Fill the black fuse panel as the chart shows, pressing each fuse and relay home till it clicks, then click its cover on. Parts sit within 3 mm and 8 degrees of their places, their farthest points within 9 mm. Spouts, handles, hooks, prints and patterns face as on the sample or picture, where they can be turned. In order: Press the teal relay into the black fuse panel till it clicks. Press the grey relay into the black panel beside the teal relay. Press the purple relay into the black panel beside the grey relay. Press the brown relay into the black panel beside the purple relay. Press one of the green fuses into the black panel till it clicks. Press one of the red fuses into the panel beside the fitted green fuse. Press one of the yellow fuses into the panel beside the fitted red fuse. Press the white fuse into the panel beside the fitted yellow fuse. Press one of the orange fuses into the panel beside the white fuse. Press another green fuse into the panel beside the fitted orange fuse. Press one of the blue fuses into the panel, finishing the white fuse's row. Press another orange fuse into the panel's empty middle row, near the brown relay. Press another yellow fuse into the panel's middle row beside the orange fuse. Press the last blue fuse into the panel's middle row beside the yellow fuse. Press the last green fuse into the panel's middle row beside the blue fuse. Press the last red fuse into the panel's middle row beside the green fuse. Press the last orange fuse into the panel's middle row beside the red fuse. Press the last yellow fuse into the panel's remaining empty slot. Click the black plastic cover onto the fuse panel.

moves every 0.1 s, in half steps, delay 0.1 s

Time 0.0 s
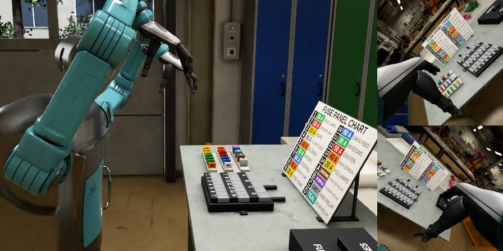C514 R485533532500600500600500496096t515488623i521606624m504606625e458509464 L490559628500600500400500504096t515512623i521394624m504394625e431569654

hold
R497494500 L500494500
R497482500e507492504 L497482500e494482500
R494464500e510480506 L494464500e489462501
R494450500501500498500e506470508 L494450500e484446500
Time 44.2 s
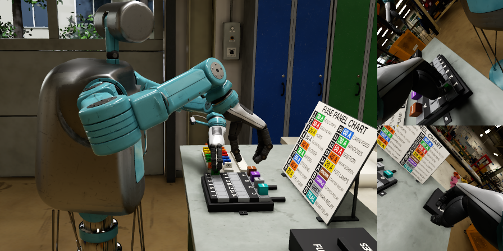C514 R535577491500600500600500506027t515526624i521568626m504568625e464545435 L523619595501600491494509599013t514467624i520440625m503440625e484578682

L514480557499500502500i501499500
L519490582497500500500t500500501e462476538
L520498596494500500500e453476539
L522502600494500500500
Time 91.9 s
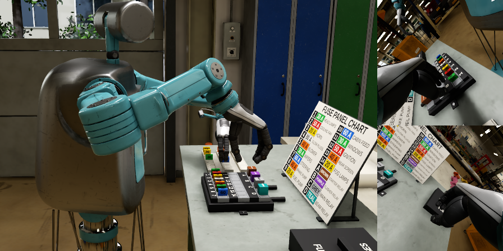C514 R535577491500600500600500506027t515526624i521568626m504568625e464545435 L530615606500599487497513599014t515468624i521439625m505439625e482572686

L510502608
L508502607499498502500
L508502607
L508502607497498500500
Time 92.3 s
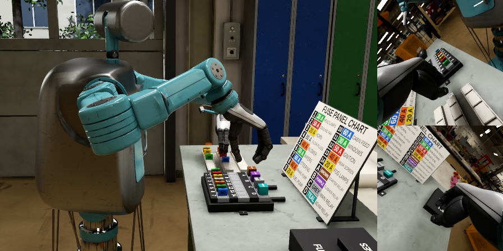C514 R535578491500600500600500506027t515526624i521568626m504568625e464544435 L532615629501599485496515599014t515468624i521439625m505439625e472570693

L510502608
L510506608500498500500e484488510
L508510607500498500500e495488506
L508522602
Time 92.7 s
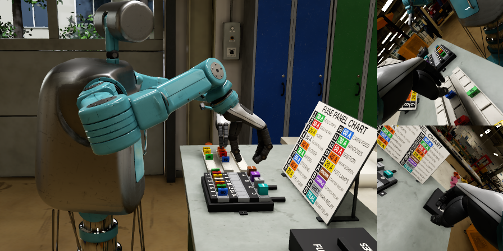C514 R535578491500600500600500506027t515526624i521568626m504568625e464544435 L534616652501599483495517598014t515468624i521439625m505439625e467567696

L509534592500500500500
L505536568
L504532545
L500518521
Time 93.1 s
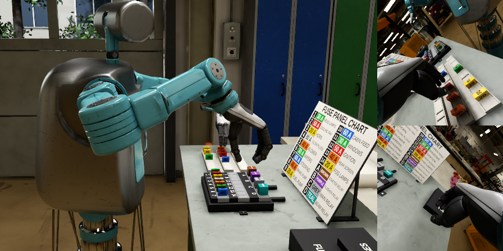C514 R535578491500600500600500506027t515526624i521568626m504568625e464545435 L535621670501598482494518598014t515468624i521439625m505439625e468568695

L500506506
hold
hold
hold
L500514500
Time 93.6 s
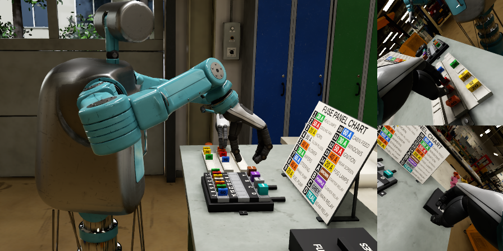C514 R535578491500600500600500506027t515526624i521568626m504568625e464545435 L535624673501599483494517598014t515468624i521439625m505439625e469569695

L502526501t500498500i500502500m499502500
L500528500t500496500i500504500m499504500
L500520500
L500510500t500496500i500504500m500504500
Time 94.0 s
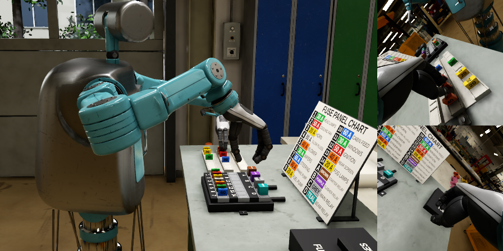C514 R535578491500600500600500506027t515526624i521568626m504568625e464545435 L535628673501599483494517598011t515466624i521440625m504441625e470571694

Lt500501500i500504500m500504500
Lt500498499i500501499m501500500
L500502500t501491497i500504498m501501499
Lt502484495i500507497m500503498
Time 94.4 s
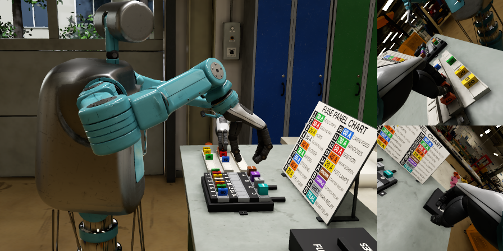C514 R535578491500600500600500506027t515526624i521568626m504568625e464545435 L535629673501599483494517598007t515465624i521443625m504443625e470571694

L500500500t502484495i500509497m500505498
L500492500
L501480498i499510496m500506497
L500454494
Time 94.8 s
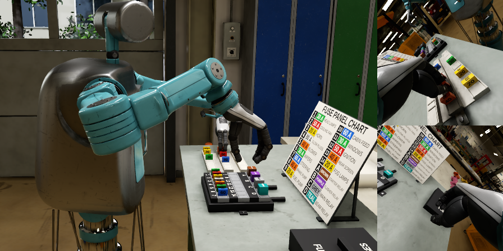C514 R535578491500600500600500506027t515526624i521568626m504568625e464545435 L535628673501599483494517598004t515462624i522443625m504443625e470571694

L501434483
L502442449
L504464412502500501500e493488505
L504484390504500501500e503494500
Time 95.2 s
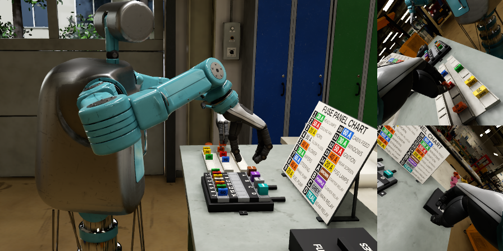C514 R535577491500600500600500506027t515526624i521568626m504568625e464545435 L536618669501599483494517598004t515463624i521444625m504444625e468568696

L505494386e514502493
L504500385503498500500e522510487
L505500383503500500500e528514482
L505500383503500500500e538514477
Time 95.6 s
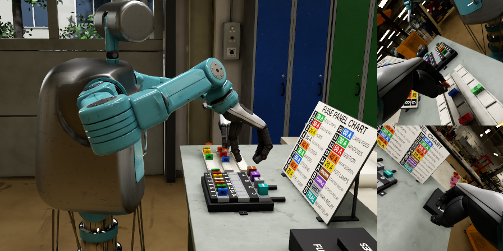C514 R535577491500600500600500506027t515526624i521568626m504568625e464544435 L537616642501599487494513599004t515463624i521444625m504444624e472569693

L504500385503500500500e543514471
L505500386503500500500e548514465
L505500386503500500500e554514459
L504506388503500500500e553514453
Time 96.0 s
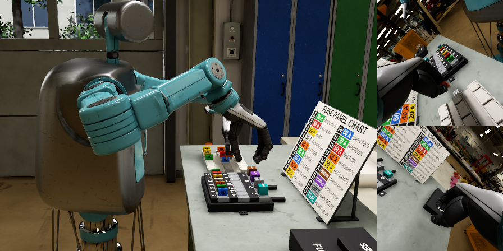C514 R535577491500600500600500506027t515526624i521568626m504568625e464544435 L538616621501599490494511599004t515463624i521444625m504444624e480571688

L503510392503500500500
L502514415
L503514442
L502510470
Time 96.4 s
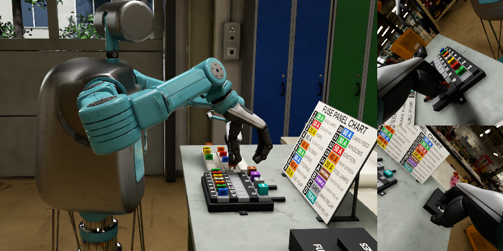C514 R535578491500600500600500506027t515526624i521568626m504568625e464544435 L538618600500600492494508599004t515463624i521444625m504444624e490574678

hold
hold
hold
hold
L500498503t501482493i499511496
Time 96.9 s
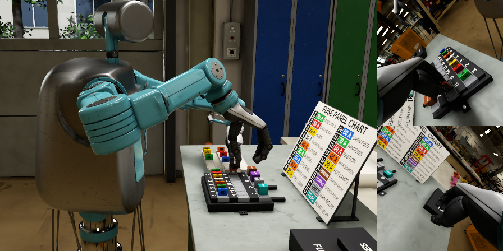C514 R535578491500600500600500506027t515526624i521568626m504568625e464544435 L539619596500600492494509599004t515463624i521444625m504444624e492575676

L499498504t502478490i499514494m501508496
L497504503t502477490
L499514502i499515494
L500522500
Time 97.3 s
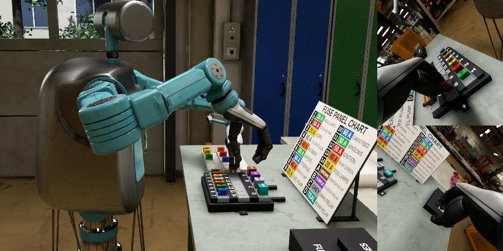C514 R535578491500600500600500506027t515526624i521568626m504568625e464544435 L538619596500600491494509599004t515462624i520443625m504444624e491575676

L500526500
L499532502
L499536504
L499532504
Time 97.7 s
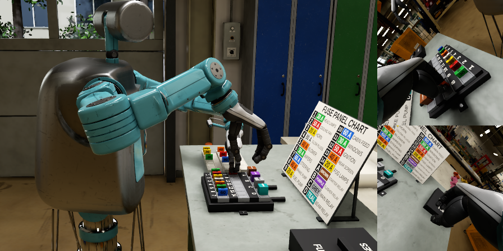C514 R535577491500600500600500506027t515526624i521568626m504568625e464544435 L539623596501600491494509599003t514462623i519444625m504443624e491577676

L499526504
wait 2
L499516502t502488496i501508497m500504499
L498506499t500501500i500501500m500501500
L498504499i500499500m500499500
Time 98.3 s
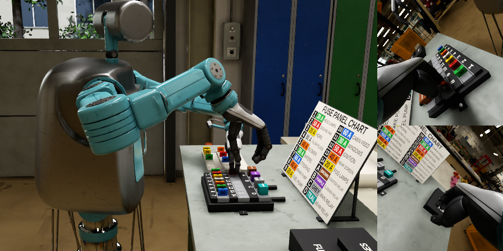C514 R535578491500600500600500506027t515526624i521568626m504568625e464544435 L539623596501600491494509599004t514462623i520443625m504443624e491577676

L498502499t500501500i499498500m500498500
L498498499t500501500i499498500m500498500
L500496497m500498500
L501488498i500499500m500499500
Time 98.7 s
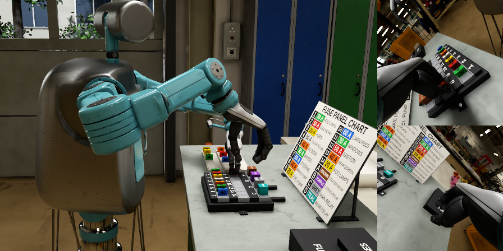C514 R535578491500600500600500506027t515526624i521568626m504568625e464544435 L538624596500600492494508599009t514464624i519441625m504441625e491577676

L501480498
L500470500m500501500
L499466504t500500499
L492470530t500501500m501500500e485478527
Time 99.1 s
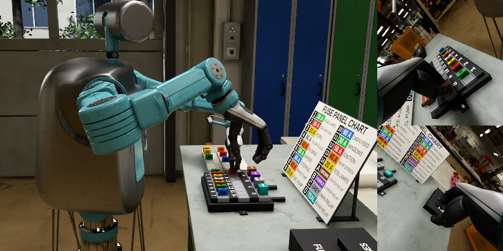C514 R535577491500600500600500506027t515526624i521568626m504568625e464544435 L538620596501600491494509599010t514465624i519440625m504440625e491576676

L486478562t501502500i501499500m500499500e467478545
L480490588497500500500t501502501i502499500m500498500e446484557
L475498600494500500500t501502501m500498501e435486558
L474502607
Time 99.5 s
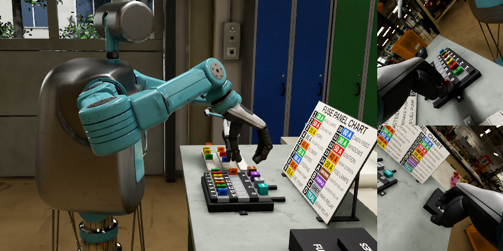C514 R535578491500600500600500506027t515526624i521568626m504568625e464545435 L536615607501600491494509599012t515466624i520440625m504440625e485572684

L474502607497500500500i500499500
L476502605497500500500i500499500
L476502605494500500500
L476504605
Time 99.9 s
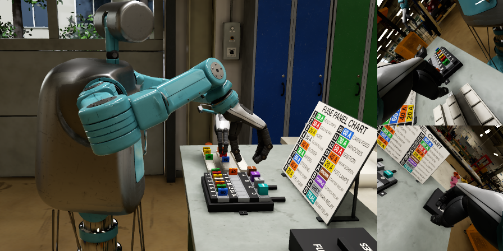C514 R535578491500600500600500506027t515526624i521568626m504568625e464545435 L530615629501599488494512599015t515468624i521439625m504438625e470568694

L474504607497500500500
L476506605497500500500
L476510605496500502500
L476524598
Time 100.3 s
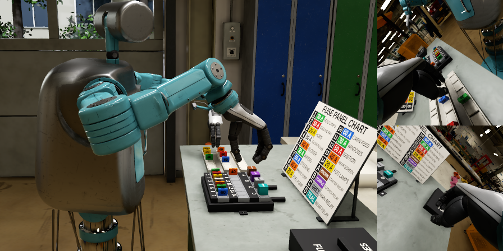C514 R535578491500600500600500506027t515526624i521568626m504568625e464545435 L525616651502599484494516599015t515468624i521438625m504438625e458564700

L479534590
L484538568500500500500
L489532546
L495518522
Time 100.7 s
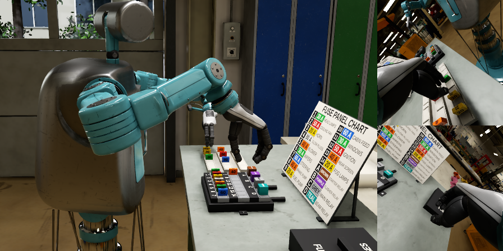C514 R535578491500600500600500506027t515526624i521568626m504568625e464545435 L520622671501598482493518598015t515468624i521438625m504438625e454563701

hold
hold
L501514498
L501526498t500497500i500502500m500503500
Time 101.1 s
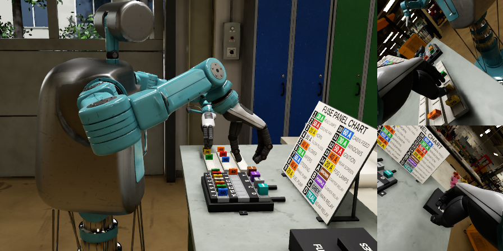C514 R535578491500600500600500506027t515526624i521568626m504568625e464545435 L520624673501598483493518598015t515468624i521438625m504438625e454563701

L500528500500502500500t500495500i500504500m500505500e505506497
L500520500t500495500m500506500e507500498
Lt500495500i500504500m500506500
Lt500500499i500504500m500501499
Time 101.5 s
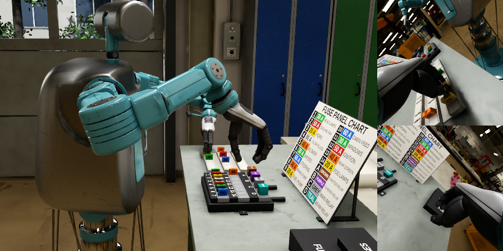C514 R535577491500600500600500506027t515526624i521568626m504568625e464544435 L520629672501598483494518598008t515464625i521441625m504442626e455565700

Lt500495498i500502499m500502498
Lt501488496i500505498m500504498
Lt502482494i500508497m500506498
Li500509496m500506497
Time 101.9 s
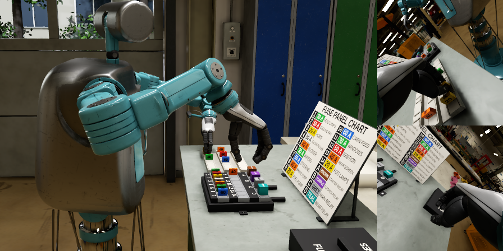C514 R535578491500600500600500506027t515526624i521568626m504568625e464545435 L520629672501598483494517598006t515463624i521443625m504443625e455565700

L500492500i499510496m500507497
L500482500
L500456500
L500434494
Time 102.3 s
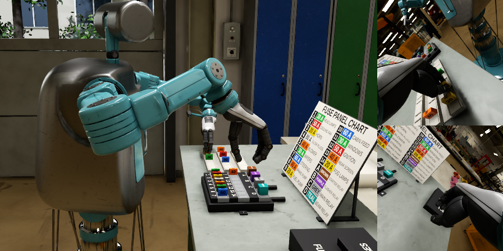C514 R535578491500600500600500506027t515526624i521568626m504568625e464545435 L520627673501598483494517598004t515462624i521443625m504444625e455564701

L505426473
L514436444502500501500
L521462418503500500500
L522486400503500500500
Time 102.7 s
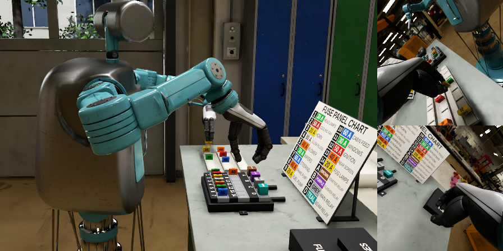C514 R535577491500600500600500506027t515526624i521568626m504568625e464544435 L521614667501599483494517598004t515463624i521443625m504444625e454560701

L522498395
L524500395503498500500
L524500395
L523500393503500500500e555518476
